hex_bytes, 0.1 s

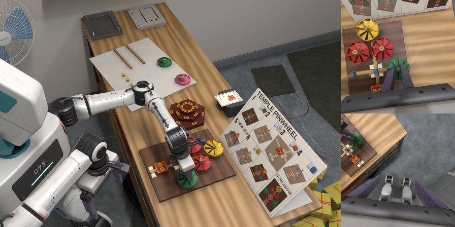R -206 924 511, 0 100 0, -44 0 -90, 128. L 65 1093 702, 19 98 7, 37 -1 -93, 20. Base. Camera 1160, 0 73 69, 100 0 0

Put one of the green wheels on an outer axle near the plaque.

800800800800800800000800800800800800800C50800800800
